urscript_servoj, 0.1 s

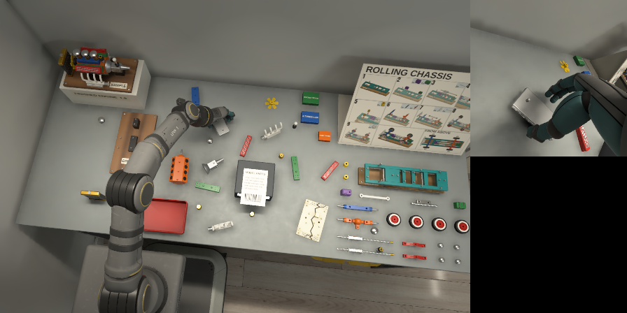R joints -2 55 -15 71 -29 35 73, 629 -147 30, 0 0 -100, 55 -84 0, 55, tips 13 6 105, 18 74 106, 3 72 105. Torso joints 521. Base. Camera 143 -255 1153, 31 3 -95, 11 -99 0
servoj([-0.0358, 0.9619, -0.2687, 1.2371, -0.5023, 0.6061, 1.2825])
rq_move(82)
set_thumb([0.013, 0.006, 0.105])
set_index([0.018, 0.074, 0.106])
set_middle([0.003, 0.072, 0.105])
set_torso([0.521])
set_base([0.000, 0.000, 0.0000])

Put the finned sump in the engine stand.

servoj([-0.0411, 0.9952, -0.2768, 1.2294, -0.5044, 0.5843, 1.3021])
rq_move(104)
set_thumb([0.013, 0.010, 0.105])
set_index([0.018, 0.071, 0.106])
set_middle([0.003, 0.067, 0.105])
set_base([0.000, 0.000, -0.0001])
